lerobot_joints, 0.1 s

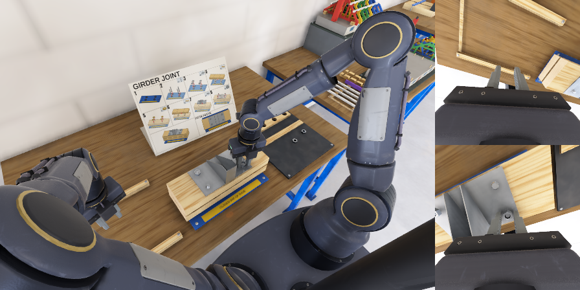R joints -13 32 6 118 -34 42 -122, 382 -110 112, 0 0 -100, -20 -98 0, 26. L joints 13 12 -1 114 -25 52 21, 376 326 171, 0 0 -100, 35 -94 0, 29. Torso joints 582. Base. Camera 33 234 760, 54 -36 -76, -52 -85 3
{"right_j1.pos": -12.7, "right_j2.pos": 32.0, "right_j3.pos": 6.4, "right_j4.pos": 117.7, "right_j5.pos": -34.4, "right_j6.pos": 42.4, "right_j7.pos": -121.9, "right_grip.pos": 24, "left_j1.pos": 13.0, "left_j2.pos": 12.1, "left_j3.pos": -1.1, "left_j4.pos": 113.6, "left_j5.pos": -24.5, "left_j6.pos": 51.9, "left_j7.pos": 21.0, "left_grip.pos": 26, "t1.pos": 581.6, "forward.pos": 0.0, "left.pos": 0.0, "turn_left.pos": 0.0}

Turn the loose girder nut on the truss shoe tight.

{"right_j1.pos": -12.6, "right_j2.pos": 32.0, "right_j3.pos": 6.4, "right_j4.pos": 117.7, "right_j5.pos": -34.4, "right_j6.pos": 42.4, "right_j7.pos": -122.2, "right_grip.pos": 0, "left_j1.pos": 13.0, "left_j2.pos": 12.1, "left_j3.pos": -1.1, "left_j4.pos": 113.6, "left_j5.pos": -24.5, "left_j6.pos": 51.9, "left_j7.pos": 21.0, "left_grip.pos": 26, "t1.pos": 581.6, "forward.pos": 0.0, "left.pos": 0.0, "turn_left.pos": 0.0}
